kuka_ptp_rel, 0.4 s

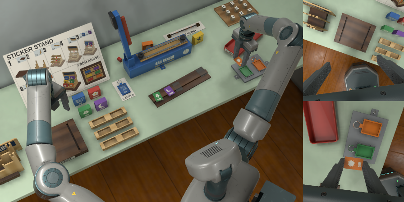R joints 4 119 -50 87 -49 53 81, 309 -799 87, 1 0 -100, -92 40 0, 50. L joints 111 8 -91 57 -73 103 -130, 707 33 316, 0 0 -100, 0 -100 0, 128. Torso joints 627. Base. Camera -68 513 1692, 31 -46 -83, -83 -55 -1

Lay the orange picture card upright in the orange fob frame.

R: PTP_REL {A1 6.10, A2 -3.20, A3 -10.53, A4 -9.63, A5 4.39, A6 1.53, A7 -9.13}
R: GRIP(47.7)
L: PTP_REL {A1 -0.03, A2 -0.03, A3 -0.01, A4 -0.10, A5 -0.01, A6 0.00, A7 -0.08}
